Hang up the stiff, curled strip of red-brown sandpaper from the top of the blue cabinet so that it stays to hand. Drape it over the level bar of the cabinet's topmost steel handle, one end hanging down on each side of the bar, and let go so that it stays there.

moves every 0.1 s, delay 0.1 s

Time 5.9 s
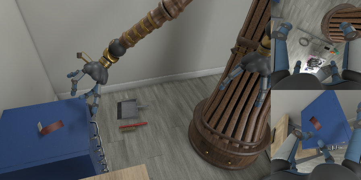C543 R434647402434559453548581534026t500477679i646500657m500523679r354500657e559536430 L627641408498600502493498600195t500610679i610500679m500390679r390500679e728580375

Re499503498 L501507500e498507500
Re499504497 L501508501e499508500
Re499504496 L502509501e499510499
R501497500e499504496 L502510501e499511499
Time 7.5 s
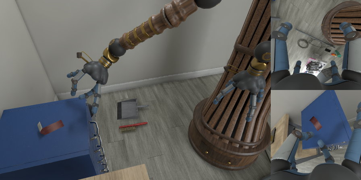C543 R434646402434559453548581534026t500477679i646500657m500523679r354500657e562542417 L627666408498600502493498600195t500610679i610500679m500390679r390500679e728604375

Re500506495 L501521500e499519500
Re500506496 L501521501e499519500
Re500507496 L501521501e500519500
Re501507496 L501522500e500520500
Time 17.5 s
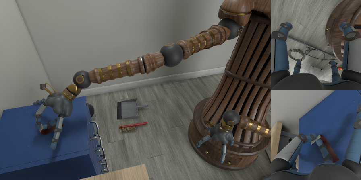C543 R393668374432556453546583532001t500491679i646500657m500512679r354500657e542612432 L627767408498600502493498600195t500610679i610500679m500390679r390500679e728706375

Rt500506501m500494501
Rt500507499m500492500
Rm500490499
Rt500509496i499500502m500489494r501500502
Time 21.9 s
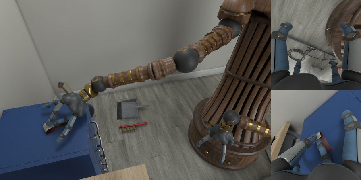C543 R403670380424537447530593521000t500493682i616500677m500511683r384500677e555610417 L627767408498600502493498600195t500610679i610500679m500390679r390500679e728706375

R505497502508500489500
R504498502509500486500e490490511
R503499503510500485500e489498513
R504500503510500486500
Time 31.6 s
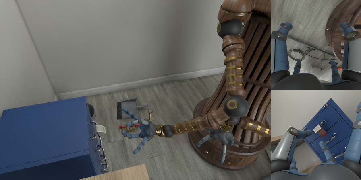C543 R487712401411459478461591490046t500468679i646500657m500533679r354500657e624669402 L627767408498600502493498600195t500610679i610500679m500390679r390500679e727706375

hold
R500500500
R499500500
hold
hold
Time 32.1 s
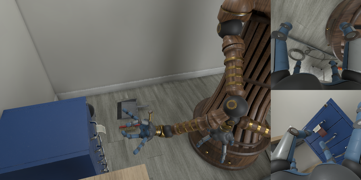C543 R487713400411459479460591490046t500468679i646500657m500533679r354500657e623669403 L627767408498600502493498600195t500610679i610500679m500390679r390500679e727706375

hold
hold
hold
hold
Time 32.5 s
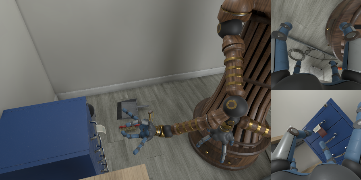C543 R487713400411459479460591490046t500468679i646500657m500533679r354500657e623669403 L627767408498600502493498600195t500610679i610500679m500390679r390500679e727706375

hold
hold
hold
hold
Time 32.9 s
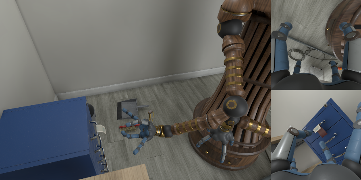C543 R487713400411459479460591490046t500468679i646500657m500533679r354500657e623669403 L627767408498600502493498600195t500610679i610500679m500390679r390500679e727706375

done
